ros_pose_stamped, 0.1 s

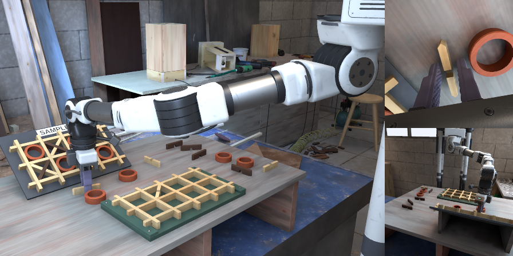R 847 171 15, 1 0 -100, -84 54 -1, 22. Base. Camera 91 888 515, 48 -82 -31, -86 -51 1
pose: {position: {x: 0.8470, y: 0.1709, z: 0.0154}, orientation: {x: -0.478, y: 0.878, z: -0.002, w: 0.004}}
gripper: {position: 0.0223}
base: {forward: 0.0000, left: 0.0000, turn_left: 0.000}

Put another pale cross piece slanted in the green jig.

pose: {position: {x: 0.8470, y: 0.1709, z: 0.0163}, orientation: {x: -0.478, y: 0.878, z: -0.002, w: 0.004}}
gripper: {position: 0.0003}
base: {forward: -0.0001, left: 0.0000, turn_left: 0.000}
